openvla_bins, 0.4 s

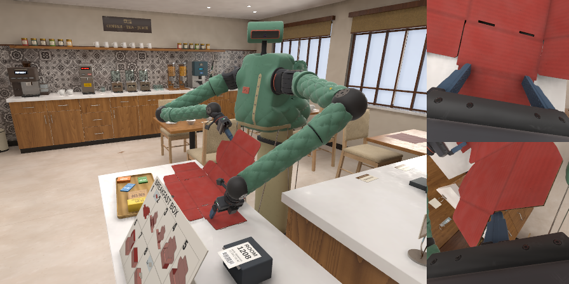R 102 -14 1439, 49 81 -32, -14 43 89, 0. L 42 307 1146, -24 65 72, 90 -13 42, 100. Base. Camera 1499, 0 -96 -29

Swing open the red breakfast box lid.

64 115 91 115 121 153 0 128 128 128 128 128 128 232 128 128 128
